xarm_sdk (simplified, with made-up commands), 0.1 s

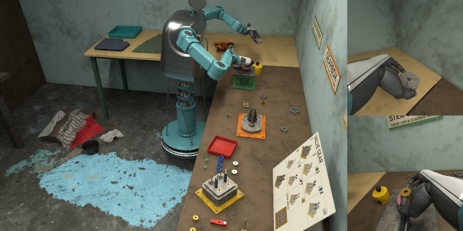R 451 5 153, 10 76 -65, 99 -14 0, 11, tips 14 29 105, 19 66 109, 7 43 67. L 521 356 197, 67 -22 -71, -32 -95 -1, 35, tips 14 -12 125, 15 -79 125, 7 -45 63. Base. Camera 458 -1973 1086, -23 78 -58, 97 24 -5
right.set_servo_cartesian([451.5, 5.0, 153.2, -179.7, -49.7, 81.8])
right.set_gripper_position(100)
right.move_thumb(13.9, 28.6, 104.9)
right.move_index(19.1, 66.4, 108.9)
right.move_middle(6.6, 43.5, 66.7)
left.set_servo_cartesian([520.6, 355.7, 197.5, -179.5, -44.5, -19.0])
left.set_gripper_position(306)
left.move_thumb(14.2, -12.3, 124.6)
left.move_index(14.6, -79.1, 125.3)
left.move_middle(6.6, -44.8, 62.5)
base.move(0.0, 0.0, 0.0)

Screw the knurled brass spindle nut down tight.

right.set_servo_cartesian([454.9, 4.5, 153.3, -179.7, -49.8, 71.1])
right.set_gripper_position(0)
right.move_thumb(21.1, 53.9, 92.2)
right.move_index(23.9, 38.3, 88.8)
right.move_middle(6.7, 43.5, 64.5)
left.set_servo_cartesian([521.0, 355.6, 198.0, -179.5, -44.5, -19.0])
left.set_gripper_position(174)
left.move_thumb(15.8, -32.2, 121.6)
left.move_index(17.3, -60.1, 122.3)
left.move_middle(6.6, -44.9, 62.5)
